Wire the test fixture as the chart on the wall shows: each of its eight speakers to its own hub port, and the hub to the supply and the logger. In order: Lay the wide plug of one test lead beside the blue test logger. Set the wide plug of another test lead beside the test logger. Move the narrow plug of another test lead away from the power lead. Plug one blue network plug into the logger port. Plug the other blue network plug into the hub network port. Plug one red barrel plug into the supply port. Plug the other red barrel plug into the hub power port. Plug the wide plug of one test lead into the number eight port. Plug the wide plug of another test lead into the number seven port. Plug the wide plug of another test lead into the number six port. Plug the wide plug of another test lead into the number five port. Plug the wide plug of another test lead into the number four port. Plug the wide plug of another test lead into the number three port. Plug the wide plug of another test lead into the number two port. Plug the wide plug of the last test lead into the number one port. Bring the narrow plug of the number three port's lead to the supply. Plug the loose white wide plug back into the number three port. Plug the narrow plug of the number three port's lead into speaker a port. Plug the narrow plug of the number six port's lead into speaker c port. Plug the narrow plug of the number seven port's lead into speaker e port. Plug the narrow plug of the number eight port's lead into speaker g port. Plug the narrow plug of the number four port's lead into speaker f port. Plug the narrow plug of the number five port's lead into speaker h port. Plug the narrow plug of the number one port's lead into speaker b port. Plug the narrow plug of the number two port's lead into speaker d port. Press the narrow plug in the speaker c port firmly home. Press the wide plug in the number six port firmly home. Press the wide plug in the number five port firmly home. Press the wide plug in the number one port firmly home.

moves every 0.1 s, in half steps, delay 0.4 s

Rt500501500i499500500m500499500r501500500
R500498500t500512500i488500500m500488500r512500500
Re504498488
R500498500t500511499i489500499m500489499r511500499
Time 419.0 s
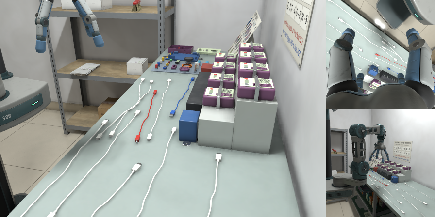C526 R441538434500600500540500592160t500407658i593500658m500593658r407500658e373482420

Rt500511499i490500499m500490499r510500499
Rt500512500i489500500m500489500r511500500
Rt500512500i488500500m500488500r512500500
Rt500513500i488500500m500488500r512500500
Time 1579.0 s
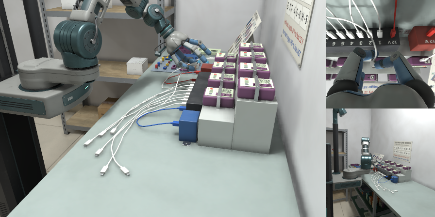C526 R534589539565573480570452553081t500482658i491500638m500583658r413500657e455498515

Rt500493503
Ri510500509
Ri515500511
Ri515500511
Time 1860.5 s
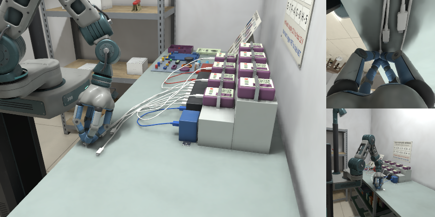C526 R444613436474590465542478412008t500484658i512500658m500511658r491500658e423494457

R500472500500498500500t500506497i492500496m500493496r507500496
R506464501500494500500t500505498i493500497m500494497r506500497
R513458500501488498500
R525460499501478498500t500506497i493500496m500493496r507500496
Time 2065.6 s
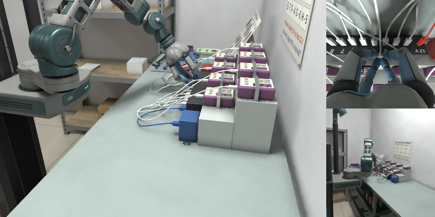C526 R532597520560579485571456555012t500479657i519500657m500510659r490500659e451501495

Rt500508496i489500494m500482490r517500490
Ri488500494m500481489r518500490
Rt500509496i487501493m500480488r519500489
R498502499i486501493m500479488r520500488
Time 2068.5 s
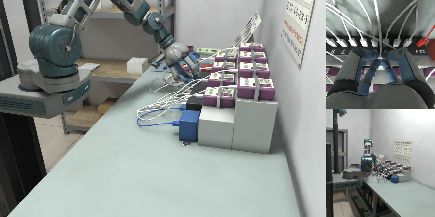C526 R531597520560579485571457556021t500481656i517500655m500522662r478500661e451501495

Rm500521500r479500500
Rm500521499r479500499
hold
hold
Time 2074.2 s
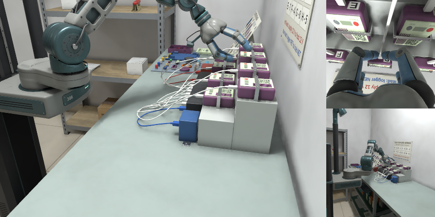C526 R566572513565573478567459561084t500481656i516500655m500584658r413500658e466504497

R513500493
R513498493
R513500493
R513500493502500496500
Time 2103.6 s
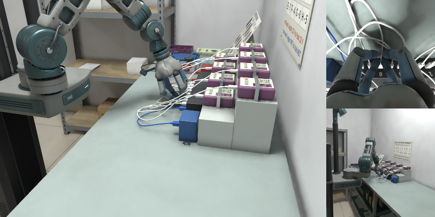C526 R516609503538592491580472553016t500480658i521500658m500514659r485500658e448499482

Rm500511502r493500502
Rm500508503r495500503
Rm500502503r503500502
Rm500495501r508500500
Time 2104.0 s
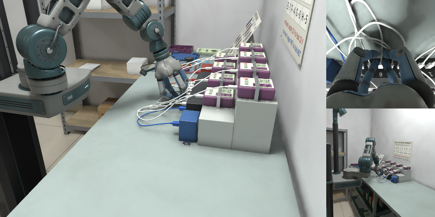C526 R516609503538592491580472553022t500480658i521500658m500520658r479500656e448499482

Rm500492500r508500500
Rm500492500r507500500
Rm500492499r502500501
Rm500495498r498500500
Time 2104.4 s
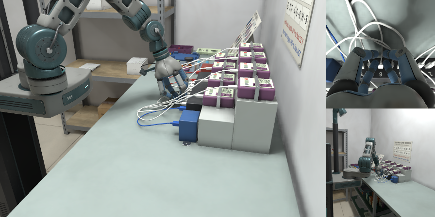C526 R516609503538592491580472553023t500480658i521500658m500522659r480500658e448499482

Rm500500498r493500500
Rm500508500r492500500
Rm500508500r492500500
hold
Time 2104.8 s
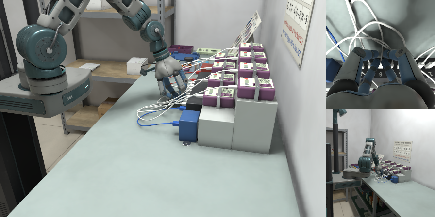C526 R516609503538592491580472553016t500480658i521500658m500514660r485500658e448499482

Rm500503502r501500501
R501498498m500500502r502500502
R500494500m500498502r505500501
R497488501r504500501
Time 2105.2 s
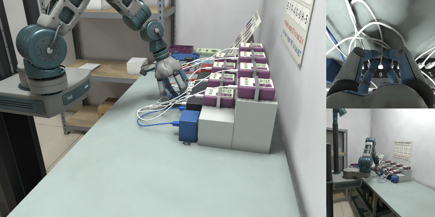C526 R516609503538592491580472553020t500480658i521500658m500519658r480500657e448499482

R495480504m500498500r503500500
R494478512m500498498r499500499
R494478521m500500498r497500499
R500486527m500502498r496500499
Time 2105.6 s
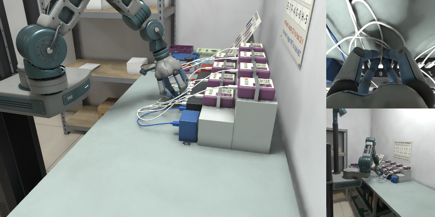C526 R516608503538592491580472553020t500480658i521500658m500519661r484500659e448498481

R503496529
R505508525m500502499
R505516521
R503520513
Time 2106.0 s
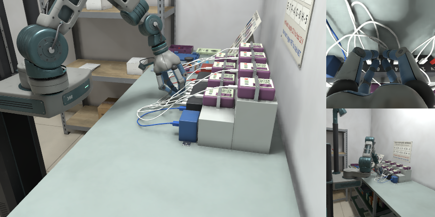C526 R515604507538592491580472553019t500480658i521500658m500518659r482500658e446497482

R502520505
R501516503500500500500
R500510500
R500506500
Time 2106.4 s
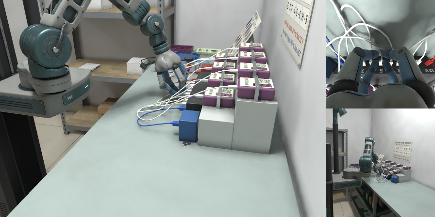C526 R516606511538592491580472553021t500480658i521500658m500520658r480500657e449499486

hold
hold
hold
hold
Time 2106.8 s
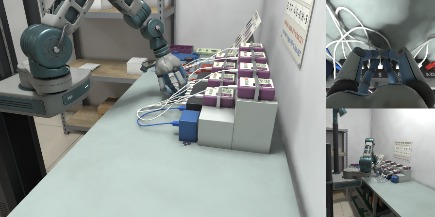C526 R516609512538592491580472553021t500480658i521500658m500520658r480500657e450500487

R503502499
hold
R503500499
hold
R503500499
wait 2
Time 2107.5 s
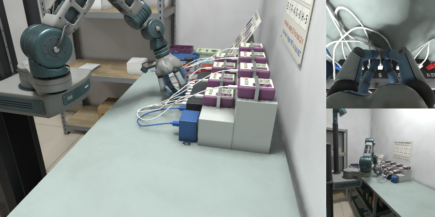C526 R516609511538592491580472553021t500480658i521500658m500520658r480500657e450500487

Rm500494500r506500500
hold
hold
hold
hold
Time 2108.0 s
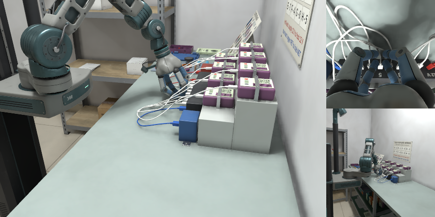C526 R517609511538592491580472553021t500480658i521500658m500520658r481500657e450500487

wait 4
R503500499
R505500498
R508500497
R508500497
R511500497
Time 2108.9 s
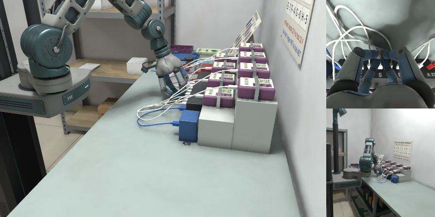C526 R517609511538592491580472553016t500480658i521500658m500515658r485500658e450500487

R511498497
R513498496m500501500r498500501
R514498494m500502501r497500502
R516500495m500504501r496500502
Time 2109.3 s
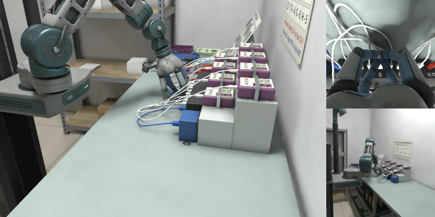C526 R518609511538592491580472553015t500480658i521500658m500513657r487500657e451500487

R519500494m500505502r495500502
R518500496
R519498494m500500501r499500500
R519500494499502497500r498500501
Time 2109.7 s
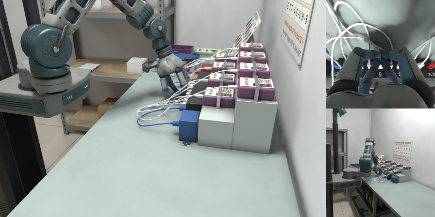C526 R518609511537592491580473554015t500480658i521500658m500513657r486500657e451500486

Rm500500502
Rr497500502
Rm500501502
Rm500502502r496500503
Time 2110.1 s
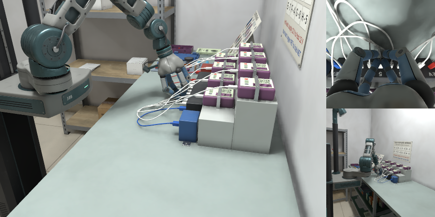C526 R518609511537592491580473554015t500480658i521500658m500513657r487500657e452500487

R518500496
hold
R513500496
R511500497
R507502499
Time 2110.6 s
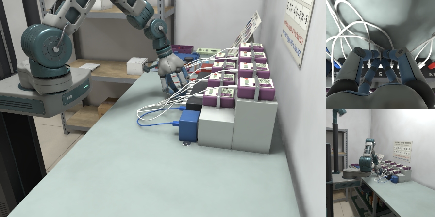C526 R518609511537592490580473554014t500480658i521500658m500513659r487500658e452500487

R504502500
R504502500m500501498r500500498
R503502499m500504499r499500498
Rm500506499r498500498
Rm500504499r500500498
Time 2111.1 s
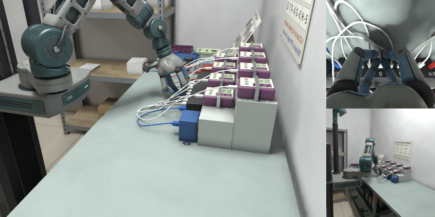C526 R518609511538592490580473553015t500480658i521500658m500514659r486500659e451500487

Rm500502500r501500499
Rm500499501r503500501
Rm500506500r495500500
Rm500508499r492500499
